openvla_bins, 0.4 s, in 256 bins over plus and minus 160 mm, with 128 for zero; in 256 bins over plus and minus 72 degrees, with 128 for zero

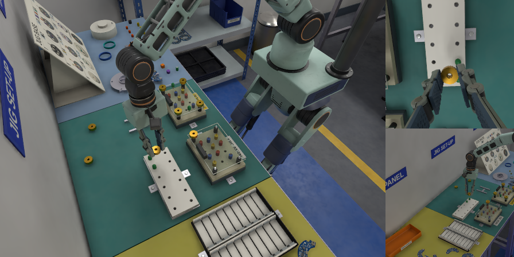R -112 55 792, 6 70 71, -76 49 -42, 25. Base. Camera 756, 0 -64 -77

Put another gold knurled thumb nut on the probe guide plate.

200 141 117 128 101 97 0 128 128 128
